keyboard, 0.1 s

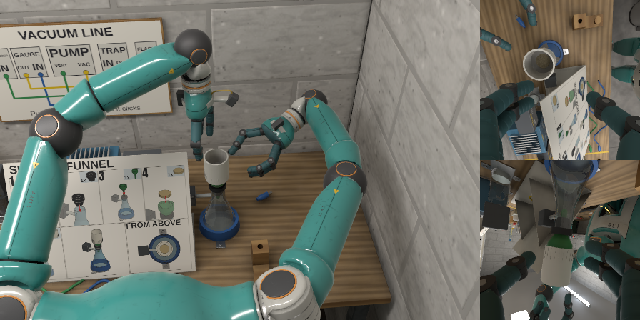R 5 903 961, -77 33 -55, 62 18 -76, 60, tips 0 -39 146, 12 39 146, -12 37 146. L -87 767 874, 2 100 -1, -10 -1 -99, 64, tips 0 41 145, 12 -39 146, -12 -40 146. Base. Camera 1097, 0 68 73, 100 0 0

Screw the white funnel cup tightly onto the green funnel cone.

esc
